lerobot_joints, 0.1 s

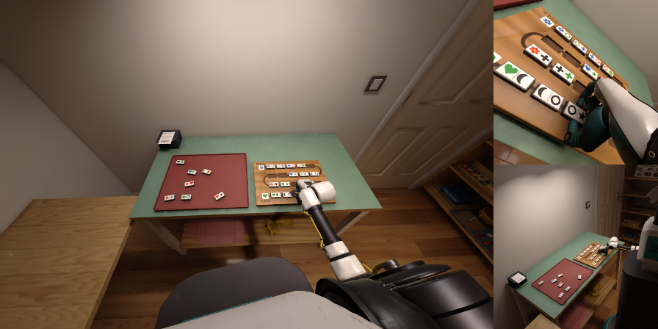R joints -3 22 95 14 -55 14, 433 -367 19, 0 1 -100, 99 -16 0, 15, tips 18 25 107, 18 67 108, 7 45 63, -10 42 56, -22 42 51. Torso joints 443. Base. Camera 67 -21 744, 65 -14 -75, -21 -98 0
{"j1.pos": -3.4, "j2.pos": 21.5, "j3.pos": 95.4, "j4.pos": 13.7, "j5.pos": -55.1, "j6.pos": 13.9, "grip.pos": 16, "thumb_x.pos": 17.5, "thumb_y.pos": 25.5, "thumb_z.pos": 107.1, "index_x.pos": 17.6, "index_y.pos": 66.7, "index_z.pos": 108.0, "middle_x.pos": 6.5, "middle_y.pos": 45.0, "middle_z.pos": 63.0, "ring_x.pos": -10.1, "ring_y.pos": 42.2, "ring_z.pos": 56.1, "little_x.pos": -21.8, "little_y.pos": 41.5, "little_z.pos": 50.7, "t1.pos": 443.3, "forward.pos": 0.0, "left.pos": 0.0, "turn_left.pos": 0.0}

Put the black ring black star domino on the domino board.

{"j1.pos": -3.4, "j2.pos": 22.0, "j3.pos": 96.9, "j4.pos": 13.8, "j5.pos": -56.7, "j6.pos": 14.7, "grip.pos": 20, "thumb_x.pos": 16.6, "thumb_y.pos": 22.7, "thumb_z.pos": 108.0, "index_x.pos": 17.2, "index_y.pos": 68.0, "index_z.pos": 108.0, "middle_x.pos": 6.6, "middle_y.pos": 44.2, "middle_z.pos": 62.7, "ring_x.pos": -10.5, "ring_y.pos": 41.7, "ring_z.pos": 56.7, "little_x.pos": -21.4, "little_y.pos": 41.5, "little_z.pos": 50.7, "t1.pos": 443.3, "forward.pos": 0.1, "left.pos": 0.1, "turn_left.pos": 0.0}
